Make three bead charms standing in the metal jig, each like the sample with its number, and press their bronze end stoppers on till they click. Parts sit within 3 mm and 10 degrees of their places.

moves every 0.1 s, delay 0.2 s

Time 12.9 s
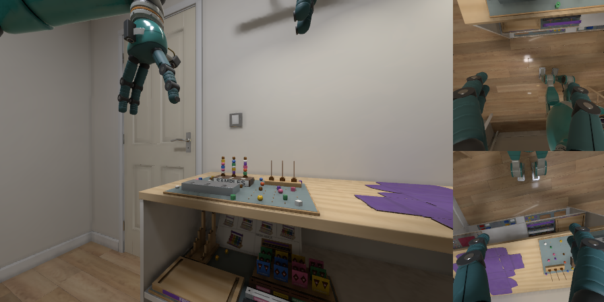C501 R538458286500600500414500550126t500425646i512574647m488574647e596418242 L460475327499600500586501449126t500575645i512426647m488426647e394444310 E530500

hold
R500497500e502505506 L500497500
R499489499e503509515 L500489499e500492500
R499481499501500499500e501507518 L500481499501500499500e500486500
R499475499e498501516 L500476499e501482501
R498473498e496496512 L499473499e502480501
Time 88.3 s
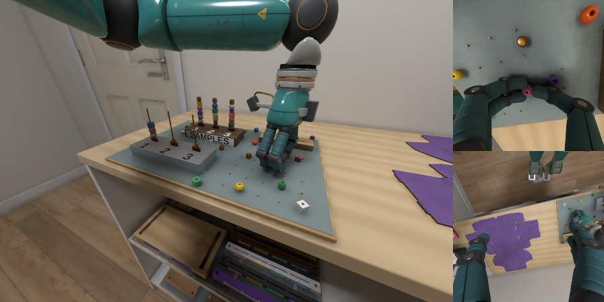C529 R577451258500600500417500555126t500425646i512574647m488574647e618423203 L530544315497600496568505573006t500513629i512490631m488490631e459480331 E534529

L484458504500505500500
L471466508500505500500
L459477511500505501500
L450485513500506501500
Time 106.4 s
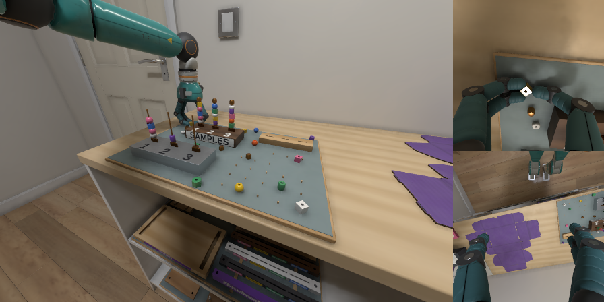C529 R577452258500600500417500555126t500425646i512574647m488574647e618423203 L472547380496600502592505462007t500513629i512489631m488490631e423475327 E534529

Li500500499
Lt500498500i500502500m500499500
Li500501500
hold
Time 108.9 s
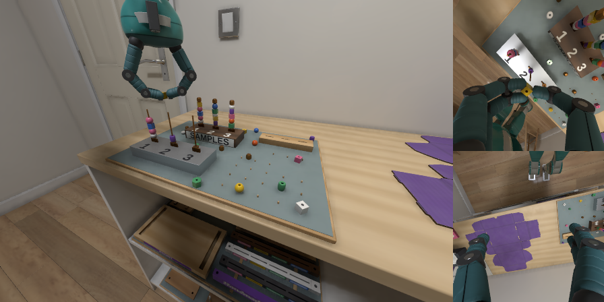C529 R577452258500600500417500555126t500425646i512574647m488574647e618423203 L473515325495600498592506538007t500514629i512489630m488492630e403452315 E534529

L500501500
L502506501
L503512502500499500500
L502513502
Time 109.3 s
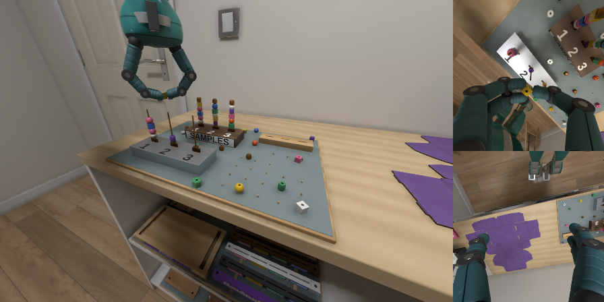C529 R577452258500600500417500555126t500425646i512574647m488574647e618423203 L473515326495600498592506538007t500514629i512489630m488492630e403452316 E534529

L501511501
L500507500
L500504500
hold
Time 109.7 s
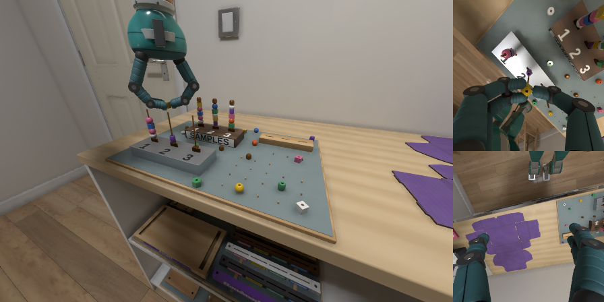C529 R577452258500600500417500555126t500425646i512574647m488574647e618423203 L474520326495600498592506539007t500514629i512489630m488492630e404454317 E534529

hold
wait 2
L500501499
hold
L500502500
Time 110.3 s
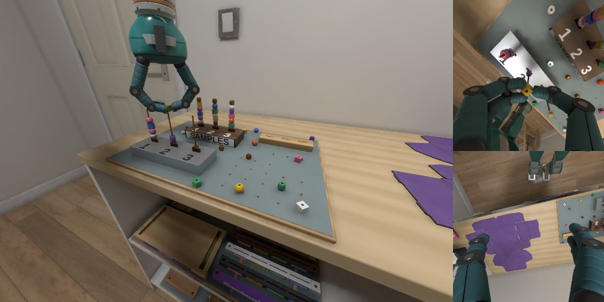C529 R577452258500600500417500555126t500425646i512574647m488574647e618423203 L474521326495600498592506539007t500514629i512489630m488492630e404454317 E534529

L500503500
L500505500500497500500
L500513501500482499500
L500521502500466499500
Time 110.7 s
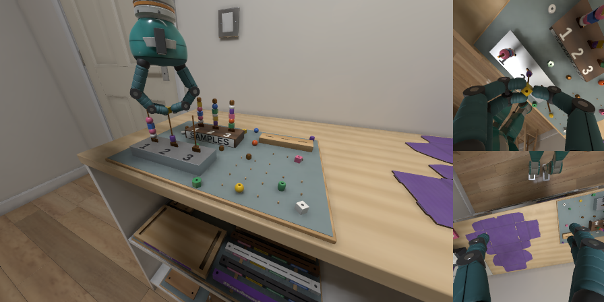C529 R577452258500600500417500555126t500425646i512574647m488574647e618423203 L474522326495600498591506540007t500514629i512489630m488492630e404455317 E534529

L500525501500458500500e499505501
L500524501500460500500
L500515501500475499500
L500506500500491500500t500499500
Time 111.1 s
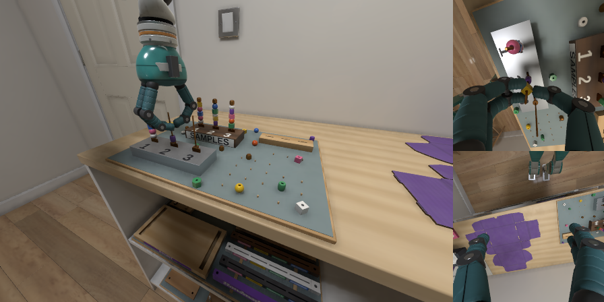C529 R577452258500600500417500555126t500425646i512574647m488574647e618423202 L474532326498600496556505583007t500514629i512489630m488492630e404458317 E534529

L500501500i500501500
Lt500501500i500499500m500499500
Lt500502500i500498500m500497500
Lt500504500i500496500m500496500
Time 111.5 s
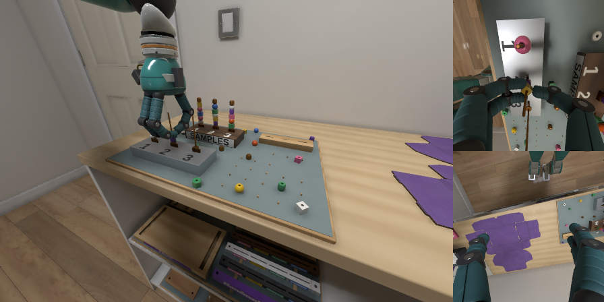C529 R577452258500600500417500555126t500425646i512574647m488574647e618423202 L474534326498600496549505587007t500514629i512489631m488492630e404458317 E534529

hold
Lt500501500m500495500
hold
hold
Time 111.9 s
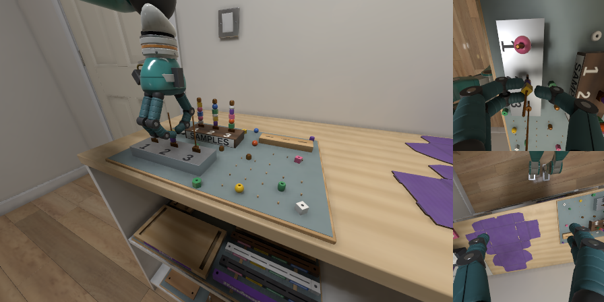C529 R577452258500600500417500555126t500425646i512574647m488574647e618423202 L474534326498600496549505587014t500517629i512485631m488487630e404458317 E534529

hold
L500486500
L500471501
L499459505500501500500
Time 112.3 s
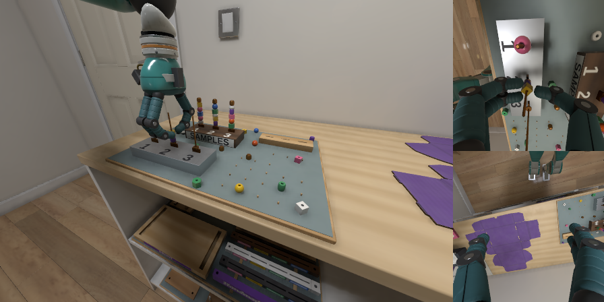C529 R577452258500600500417500555126t500425646i512574647m488574647e618423202 L474532326498600496549505587015t500517629i512485631m488485630e404457317 E534529

L498455511
L497463524499501500500
L496476538
L495489549499501501500
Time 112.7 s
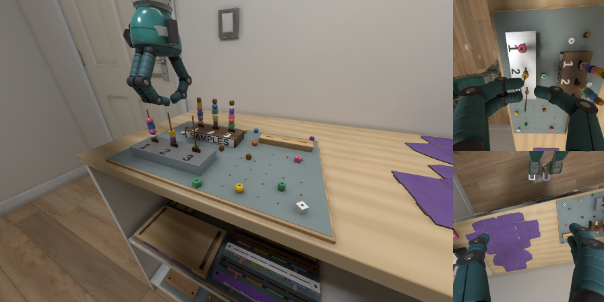C529 R577452258500600500417500555126t500425646i512574647m488574647e618423203 L473514332498600496550505586015t500517629i512485631m488485630e403452315 E534529

L495501553499501501500
L495515546
L495528536500501501500
L497542522
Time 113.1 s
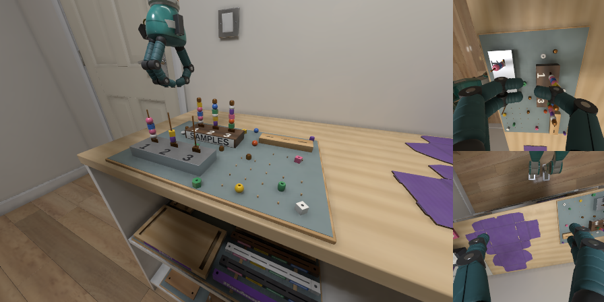C529 R577452258500600500417500555126t500425646i512574647m488574647e618423202 L471514353497600494551507586015t500517629i512485631m488485630e408456320 E534529

L499550511e506516505
L500546503
L500535501
L500520499
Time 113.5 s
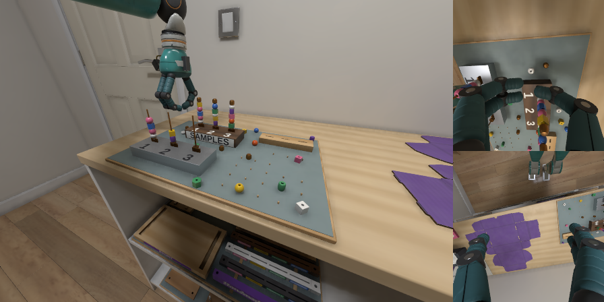C529 R577452258500600500417500555126t500425646i512574647m488574647e618423203 L470533360496600493552508585015t500517629i512485631m488485630e411463322 E534529

hold
hold
hold
L499507502500502500500
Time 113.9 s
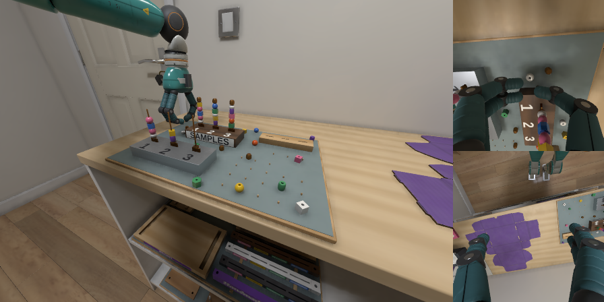C529 R577452258500600500417500555126t500425646i512574647m488574647e618423203 L470537360496600494552507585015t500517629i512485631m488485630e411465323 E534529

L498515503500504500500
L498519502500504500500
L499519501
L500515500500501500500
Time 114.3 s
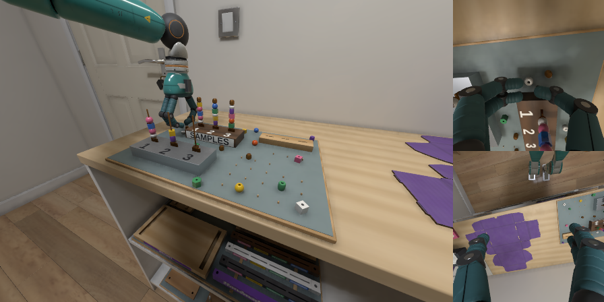C529 R577452258500600500417500555126t500425646i512574647m488574647e618423203 L469543360496600494556507583015t500517629i512485631m488485630e412468323 E534529

L500508500
L500503500
hold
Lt500495501i500504500m500504500
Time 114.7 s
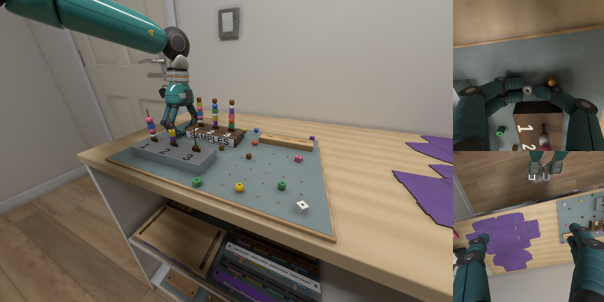C529 R577452258500600500417500555126t500425646i512574647m488574647e618423203 L469547360496600494556507582015t500517629i512485631m488485630e412470323 E534529

Lt500494501i500505500m500505500
Li500505500
Lt500496500i500505500m500505500
Lt500502500i500505500m500502500
Lt500501499i500501499m500501499
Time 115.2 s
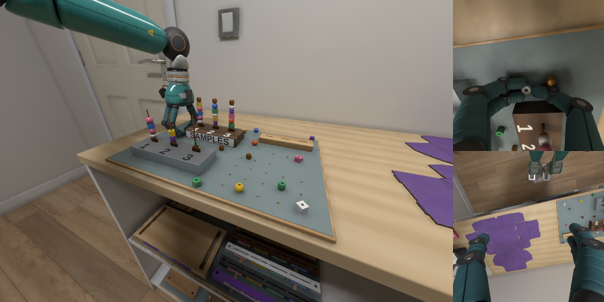C529 R577452258500600500417500555126t500425646i512574647m488574647e618423203 L470547361496600494556507582006t500512629i512489631m488489631e412470323 E534529

Lm500500499
hold
Lt500499500
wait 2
L500496500
L500490500
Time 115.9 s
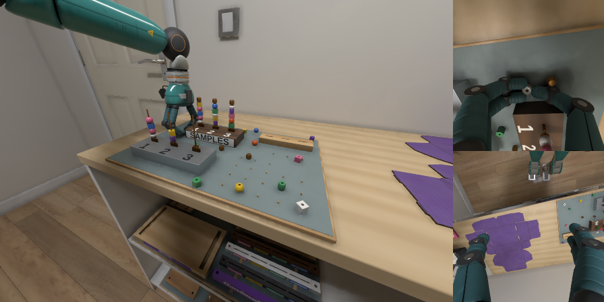C529 R577452258500600500417500555126t500425646i512574647m488574647e618423203 L469547360496600494556507582006t500512628i512490630m488489630e412470323 E534529

L500479500i500501500m500501500
L500468499500501500500t500499500
L500457498500505500500
L501451496500509500500
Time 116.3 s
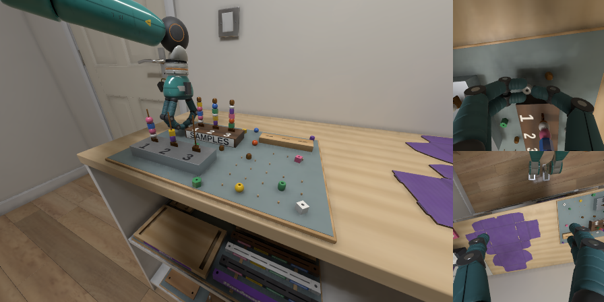C529 R577452258500600500417500555126t500425646i512574647m488574647e618423203 L469538360496600494557507582006t500512629i512490631m488490630e411466322 E534529

L502455486500513500500
L502464475500516500500
L504475462500518500500
L505485452499519500500
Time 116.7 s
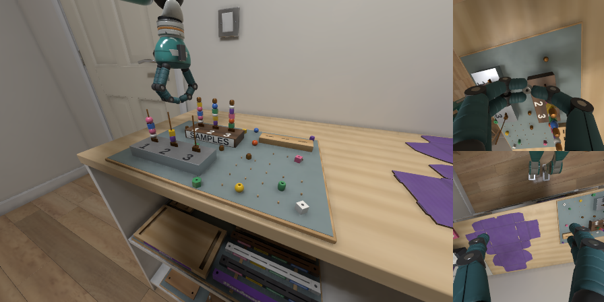C529 R577452258500600500417500555126t500425646i512574647m488574647e618423203 L470519354495600496571506570006t500512629i512490631m488490630e408458320 E534529

L505492449499519500500
L505495450500519500500
L504499461500515500500
L503502474499510500500
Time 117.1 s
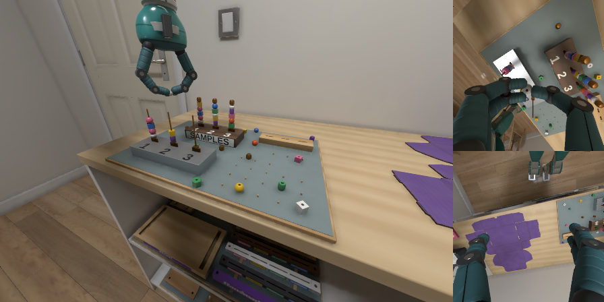C529 R577452258500600500417500555126t500425646i512574647m488574647e618423203 L472514333494600498588506547006t500512629i512490631m488490630e404453316 E534529

L501502487
L500501496499501500500
hold
hold
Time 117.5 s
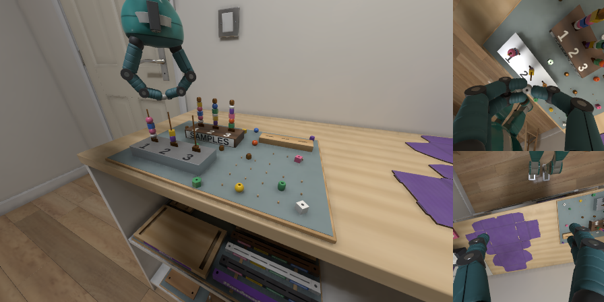C529 R577452258500600500417500555126t500425646i512574647m488574647e618423203 L473515325494600498592507538006t500512629i512490631m488490630e403452316 E534529

L502505502
L504511503e504503503
L503512502
L501510501
L500508500
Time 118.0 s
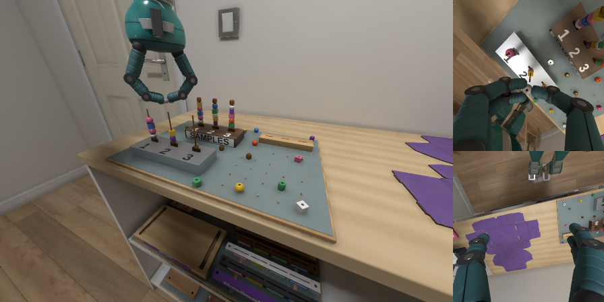C529 R577452258500600500417500555126t500425646i512574647m488574647e618423203 L474518326494600497592507538006t500512629i512490631m488490630e404454317 E534529

L500506500
L499505500
L499506500
L500511500
